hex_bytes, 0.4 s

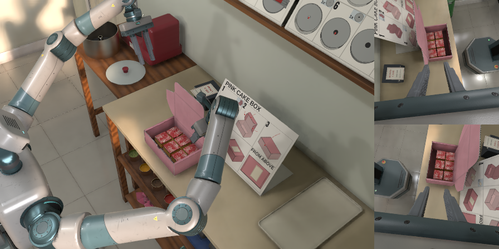R 43 1050 977, -27 88 38, 81 0 58, 39. L -166 975 1341, 27 88 -39, -82 -1 -58, 39. Base. Camera 2156, 0 71 70, 100 0 0

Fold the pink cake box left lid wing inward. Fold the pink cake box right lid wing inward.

73E802972800800800B2074180596E800800800B23800800800
